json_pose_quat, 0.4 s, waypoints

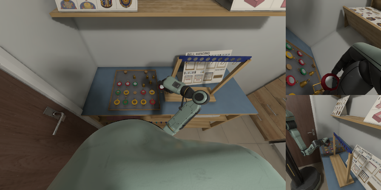R 447 -291 1010, 61 4 -79, 64 56 53, 28, tips 20 23 148, 19 86 150, 8 54 76, -14 51 67. Base. Camera 96 -23 1550, 51 -18 -84, -33 -94 0
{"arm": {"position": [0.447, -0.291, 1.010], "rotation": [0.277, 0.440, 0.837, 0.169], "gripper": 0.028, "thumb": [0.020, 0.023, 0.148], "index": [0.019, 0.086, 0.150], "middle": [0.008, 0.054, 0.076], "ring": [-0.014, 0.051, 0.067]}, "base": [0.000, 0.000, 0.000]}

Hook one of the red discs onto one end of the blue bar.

{"arm": {"position": [0.400, -0.399, 1.090], "rotation": [0.479, 0.383, 0.764, 0.198], "gripper": 0.013, "thumb": [0.020, 0.034, 0.147], "index": [0.021, 0.074, 0.148]}}
